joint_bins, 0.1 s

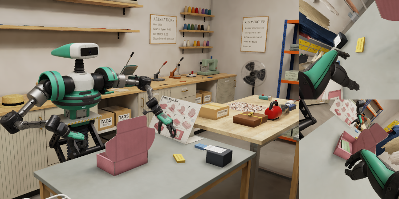R joints 13 56 -7 105 98 -80 -62, 412 -263 143, 3 14 -99, 19 97 14, 5, tips 14 36 124, 24 57 125, 6 56 125, -10 41 66, -21 39 59. L joints 69 76 -83 116 39 -61 56, 484 340 116, -1 18 -98, -100 -7 0, 96, tips 15 10 123, 24 -104 125, 6 -104 125, -10 -41 66, -21 -39 60. Torso joints 306. Base. Camera 1655 -1031 726, -68 70 -21, 72 70 1

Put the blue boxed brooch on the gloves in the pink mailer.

128 128 128 128 128 128 128 13 128 128 128 128 128 128 128 128 128 128 128 128 128 128 128 128 127 129 114 134 135 112 255 128 128 128 128 128 128 128 128 128 128 128 128 128 128 128 128 128 128 128
